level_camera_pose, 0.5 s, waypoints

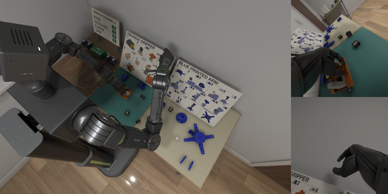R 73 657 581, -6 54 84, 48 -73 50, 11, tips 13 23 104, 13 56 105, 6 36 62, -9 33 56, -18 34 49. L -208 971 500, 0 100 0, -88 0 48, 2, tips 0 -28 105, 25 -49 106, 5 -37 59, -8 -34 53, -18 -33 48. Base. Camera 1049, -3 90 43, 100 4 0
R518664395494554584548427550011t500500500i500500500m500500500r500500500l500500500 L448743375500600500412500548002t500500500i500500500m500500500r500500500l500500500 B500500500

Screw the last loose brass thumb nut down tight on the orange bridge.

R518664395495554584548427549011i500499500m499500500r500501499 L448743375500600500412500548007t514502499i489498499m500500499r500500499
